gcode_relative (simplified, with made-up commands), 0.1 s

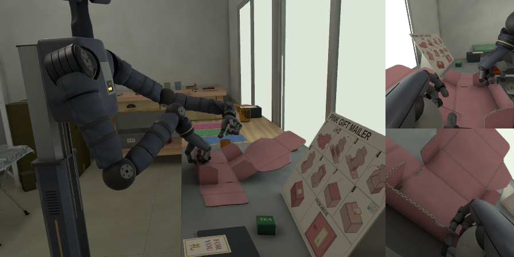R 419 -26 50, -16 0 -99, 98 7 -16, 0, tips 18 37 105, 20 52 102, 6 45 62, -10 43 55, -22 41 51. L 545 153 106, -42 -56 -71, -40 82 -41, 18, tips 17 -24 106, 17 -70 108, 6 -44 75, -10 -40 66, -21 -39 59. Base. Camera 380 -1100 442, 3 97 -22, 100 -4 -6

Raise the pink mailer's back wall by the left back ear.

T2 G91 G1 X0.0 Y0.0 Z0.0 A0.0 B0.0 C0.0 S18.2
